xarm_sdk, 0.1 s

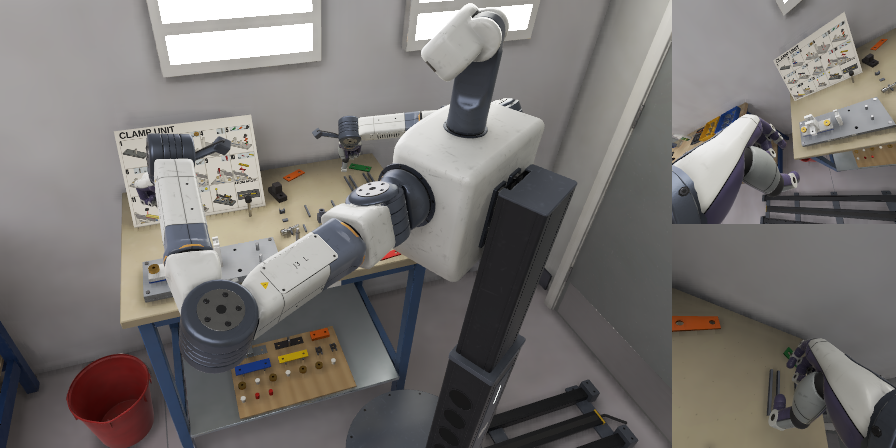R 626 -334 82, 0 1 -100, 62 -78 0, 27, tips 16 18 107, 16 76 108, 6 44 74, -10 40 66, -21 39 59. L 450 400 388, 0 0 -100, -98 18 0, 25, tips 15 -19 125, 15 -75 125, 7 -43 74, -10 -40 66, -22 -39 60. Base. Camera -319 777 1015, 51 -58 -63, -74 -67 2
right.set_servo_cartesian([625.6, -334.4, 82.5, -179.9, -0.5, 38.7])
right.set_gripper_position(238)
right.move_thumb(15.8, 17.9, 106.5)
right.move_index(16.2, 76.0, 107.7)
right.move_middle(6.0, 43.6, 74.0)
right.move_ring(-9.7, 40.2, 66.3)
right.move_little(-21.0, 39.1, 59.3)
left.set_servo_cartesian([449.7, 399.8, 388.4, -179.8, 0.1, -100.1])
left.set_gripper_position(224)
left.move_thumb(15.5, -18.9, 124.6)
left.move_index(14.7, -74.8, 125.4)
left.move_middle(6.5, -43.5, 74.0)
left.move_ring(-9.8, -39.8, 65.7)
left.move_little(-21.6, -39.1, 59.6)
base.move(0.0, 0.0, 0.0)

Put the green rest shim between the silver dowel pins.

right.set_servo_cartesian([637.2, -387.5, 73.5, -179.9, -0.5, 33.2])
right.set_gripper_position(240)
right.move_thumb(14.9, 18.4, 106.5)
right.move_index(16.4, 75.9, 108.1)
right.move_middle(6.0, 43.9, 73.3)
right.move_ring(-9.7, 40.0, 65.9)
right.move_little(-21.6, 39.1, 59.4)
left.set_servo_cartesian([449.6, 399.9, 388.1, -179.8, 0.1, -100.1])
left.set_gripper_position(228)
left.move_thumb(15.4, -18.8, 124.8)
left.move_index(14.7, -74.6, 125.4)
left.move_middle(6.5, -43.7, 73.7)
left.move_little(-21.4, -39.1, 59.6)
base.move(0.0, -0.1, 0.0)
